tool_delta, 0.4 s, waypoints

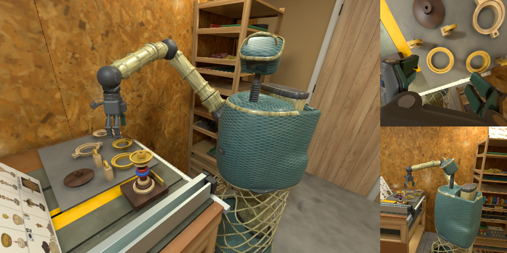R -309 344 682, 0 100 1, -15 -1 99, 107. Base. Camera 1401, 2 41 91, 100 -4 0

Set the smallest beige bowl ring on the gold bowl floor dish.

R575622539500500524500 B500500500
